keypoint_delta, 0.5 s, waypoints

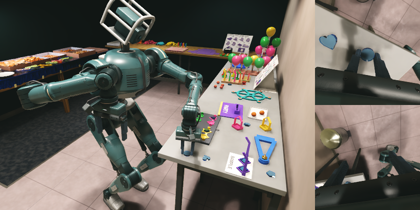R -166 430 674, 0 100 0, -90 0 44, 100. L 144 624 822, 0 100 0, -97 0 22, 32. Base. Camera 1349, 0 42 91, 100 -1 0

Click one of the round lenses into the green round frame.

R500500500500500500500500500 L508462521530499493469500507 B500500500
